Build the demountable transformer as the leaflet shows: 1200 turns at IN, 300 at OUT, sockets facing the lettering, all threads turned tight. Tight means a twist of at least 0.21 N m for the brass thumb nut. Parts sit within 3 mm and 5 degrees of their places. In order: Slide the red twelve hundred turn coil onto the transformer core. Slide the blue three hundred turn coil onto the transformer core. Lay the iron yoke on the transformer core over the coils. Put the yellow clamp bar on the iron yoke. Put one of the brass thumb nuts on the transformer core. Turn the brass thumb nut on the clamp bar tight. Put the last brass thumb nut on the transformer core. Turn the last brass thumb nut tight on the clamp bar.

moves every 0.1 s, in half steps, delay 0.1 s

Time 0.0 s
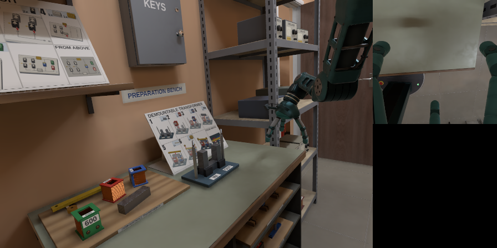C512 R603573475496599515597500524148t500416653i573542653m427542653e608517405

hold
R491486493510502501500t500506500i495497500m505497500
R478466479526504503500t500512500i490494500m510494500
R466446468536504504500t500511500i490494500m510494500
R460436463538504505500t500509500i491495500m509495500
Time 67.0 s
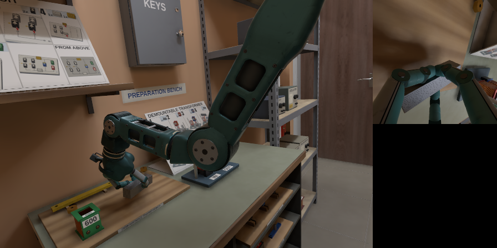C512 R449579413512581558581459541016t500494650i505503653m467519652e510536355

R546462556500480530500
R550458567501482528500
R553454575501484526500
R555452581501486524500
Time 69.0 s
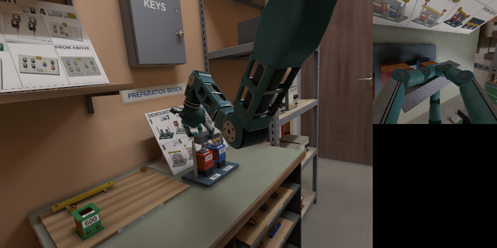C512 R510557458526580555587456522016t500494650i505503653m467519652e533535377

R512516487493522475500
R505518491496514483500
R501518494
R500512496
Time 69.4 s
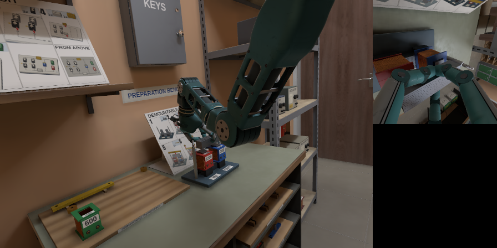C512 R512562457544577547582445513016t500494650i505503653m467519652e528533377

hold
hold
hold
hold
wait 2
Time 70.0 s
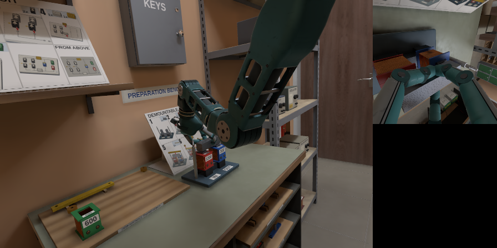C512 R513563456544577547583445513016t500494650i505503653m467519652e529534376

R500494496498500500500
hold
hold
R498494498
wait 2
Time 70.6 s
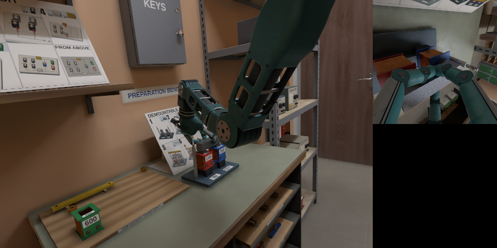C512 R513563456544577546583445513016t500494650i505503653m467519652e529534376

R500498496500500500500
R500502496
R500504498
R498502498500500500500
R498502498
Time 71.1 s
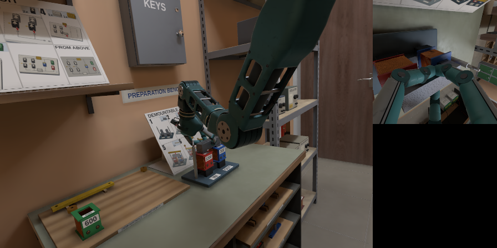C512 R513564456544577546583445513016t500494650i505503653m467519652e529534376

R498502498
hold
hold
R500506498500500500500t500490502i504502499m490506500
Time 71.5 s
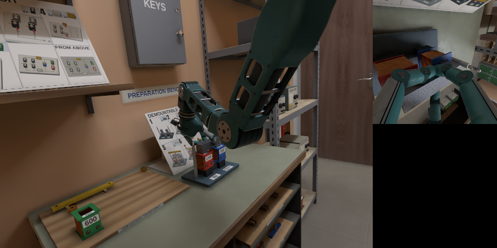C512 R512565456543577547583445513016t500494650i505503653m467519652e529534376

Ri507504500m488507500
R500504498m487508500
Ri507504500m489507500
Ri507504500m499501501
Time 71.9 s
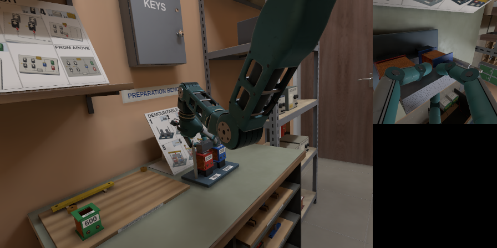C512 R512565456543577547583445513035t500485652i511506652m456525652e529534376

Ri504502500m503498500
Ri501501500
hold
hold
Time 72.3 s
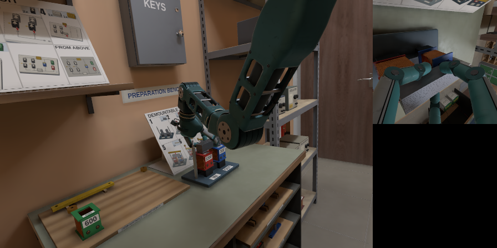C512 R512565456543577547583445513038t500484652i515508652m458524652e529534376

hold
hold
hold
R500502500
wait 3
R500482502
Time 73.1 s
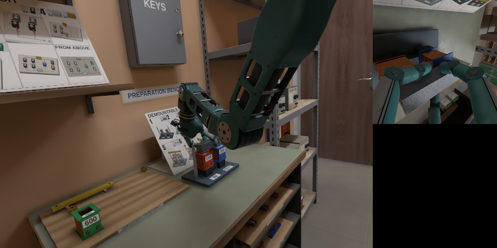C512 R512566456543577547583445513038t500484652i515508652m458524652e529534376

R498464504
R498454504
R498458500
R500474500
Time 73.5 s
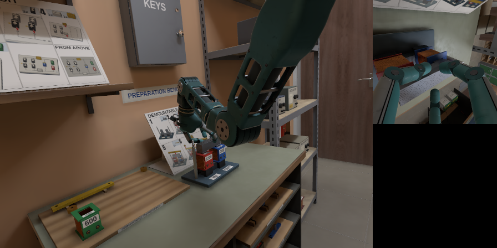C512 R512560457543577547583446513038t500484652i515508652m458524652e528533378

R500490500
hold
hold
R493494505502474498500t500488500i510506500m518490500
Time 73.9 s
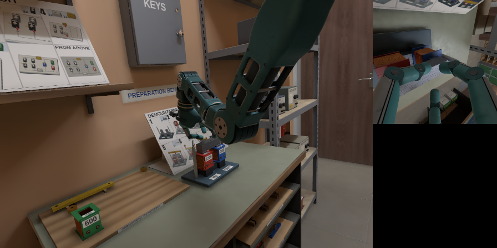C512 R512556457543577547583446513038t500484652i515508652m458524652e527532379

R487488510506448497500
R482486514507436495500i508505501
R480488516507436491500
R474494517507436489500
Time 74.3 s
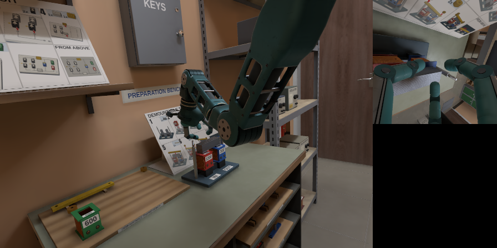C512 R509554459526574562572442539040t500472652i523514652m474515652e529533378

R468500516508438487500
R466500516508438483500
R464500514508438481500
R461502509511440477500
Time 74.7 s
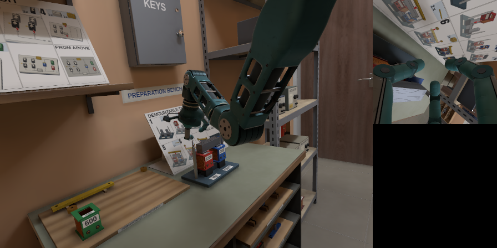C512 R501553463502568573541433562039t500472652i524514653m475514652e530533378

R459504505511440475500
R456502501513442473500
R456500497514444471500
R457500491514444469500
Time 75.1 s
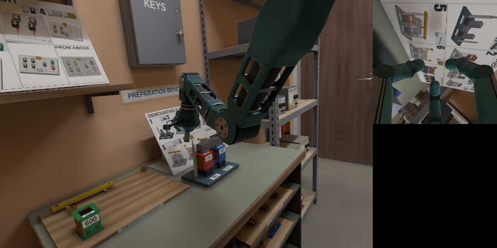C512 R492554464483564575500424565039t500472652i524514653m476514652e528532379

R460498485514444469500
R461494477516446468500
R463490473516446468500
R463488469516446468500
